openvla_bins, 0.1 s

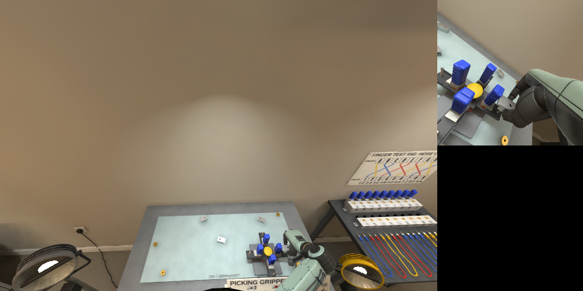R 358 531 817, 1 80 60, -3 -60 80, 9, tips 20 38 148, 21 77 149, 8 54 76, -13 51 68. Base. Camera 1070, 0 -80 -60

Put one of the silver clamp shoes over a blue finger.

128 128 128 128 128 128 0 128 128 128 128 128 128 128 128 128 128 128 128 128 128 128
